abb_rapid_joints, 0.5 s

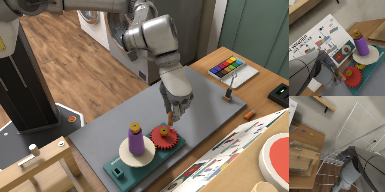R joints 100 43 -64 103 -108 94 -100, 563 7 290, 0 0 -100, 100 0 0, 104, tips 9 -10 133, 25 112 135, 7 113 135, -11 113 131. L joints -1 78 7 113 62 -69 33, 544 588 122, 0 -1 -100, -99 -17 0, 5, tips 16 -37 134, 17 -67 135, 7 -48 68, -12 -47 60. Torso joints 592. Camera 961 406 651, -68 17 -71, 27 96 -3
T_ROB_R: MoveAbsJ [100.1,42.7,-64.0,103.2,-107.7,94.5,-100.2], vmax, fine, tool0;
T_ROB_R: g_MoveTo 103.7;
T_ROB_R: Set_thumb [8.8,-10.0,133.1];
T_ROB_R: Set_index [24.9,112.2,134.9];
T_ROB_R: Set_middle [6.5,112.7,135.3];
T_ROB_R: Set_ring [-11.4,113.1,131.4];
T_ROB_L: MoveAbsJ [-1.0,77.8,7.2,113.2,62.0,-68.5,32.9], vmax, fine, tool0;
T_ROB_L: g_MoveTo 4.9;
T_ROB_L: Set_thumb [16.3,-36.7,133.9];
T_ROB_L: Set_index [16.5,-67.4,135.0];
T_ROB_L: Set_middle [7.1,-48.3,67.5];
T_ROB_L: Set_ring [-11.6,-47.0,60.0];
Set_torso [592.3];

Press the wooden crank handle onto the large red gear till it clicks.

T_ROB_L: MoveAbsJ [-1.2,76.9,6.4,113.3,59.9,-67.8,33.6], vmax, fine, tool0;
T_ROB_L: g_MoveTo 0.0;
T_ROB_L: Set_thumb [16.3,-44.6,131.9];
T_ROB_L: Set_index [18.5,-59.4,133.0];
T_ROB_L: Set_middle [7.1,-48.3,67.9];
T_ROB_L: Set_ring [-11.1,-46.4,60.1];
